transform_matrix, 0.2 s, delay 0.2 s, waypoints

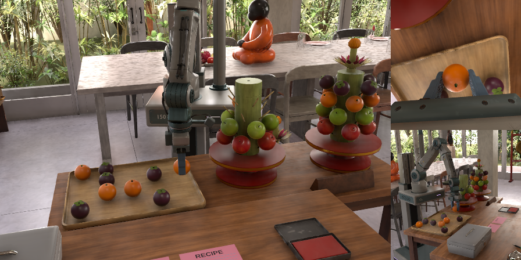R 505 48 76, 0 0 -100, 99 14 0, 46. Base. Camera 1507 182 590, -93 -8 -37, -8 100 -2
matrix: -0.139 0.990 -0.002 0.505 0.990 0.139 -0.005 0.048 -0.004 -0.002 -1.000 0.076; gripper: 0.046
base: 0.000 0.000 0.000

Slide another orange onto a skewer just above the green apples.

matrix: -0.206 0.978 -0.013 0.443 0.977 0.205 -0.064 0.063 -0.060 -0.026 -0.998 0.156; gripper: 0.045
